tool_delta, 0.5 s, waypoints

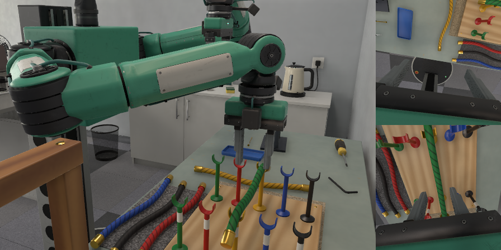R 132 262 612, 1 100 -1, 92 -1 -40, 45. L 85 111 943, 0 100 0, -41 0 -91, 110. Camera 448, 0 30 95, 100 -1 0

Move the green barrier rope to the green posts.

R499499569500500500495 L500500500500500500500
